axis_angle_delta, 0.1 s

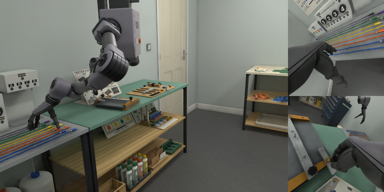R 311 -366 105, 0 1 -100, -17 99 1, 16, tips 15 31 124, 22 64 125, 5 60 125, -12 43 56, -28 40 50. L 321 389 133, 0 0 -100, -100 0 0, 96, tips 15 12 123, 26 -105 124, 5 -106 125, -16 -106 122, -40 -102 103. Base. Camera -267 1375 541, 11 -96 -26, -99 -10 -4

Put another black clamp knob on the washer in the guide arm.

right position: -0.7 0.8 -1.4; rotation: -0.01 0.75 0.66 0.8; gripper: 0.1; thumb: 0.2 1.8 -0.5; index: -0.1 -1.1 -0.3; middle: 0.0 -0.7 -0.3; ring: 0.0 0.0 0.0; little: 0.0 0.0 0.0
left position: 0.0 0.1 0.0
base: 0.0 0.0 0.0
